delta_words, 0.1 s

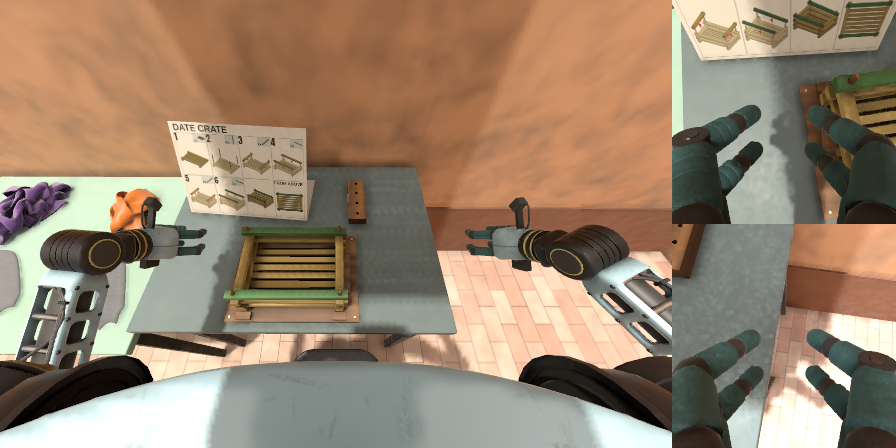R 358 503 280, -9 82 56, 99 0 15, 38, tips 19 -27 131, 19 27 131, -19 28 131, -19 -27 131. L -358 502 281, 10 82 57, 99 0 -17, 38, tips 19 27 131, 19 -27 131, -19 -27 131, -19 27 131. Base. Head 0 57. Camera 1489, 0 84 54, 100 0 0

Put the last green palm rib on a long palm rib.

R right 0t500500500i500500500m500500500r500499500 L left 2 down 1 near 1 ccw 1 open 1t500500501i500500500m500500500r500500500 B500500500
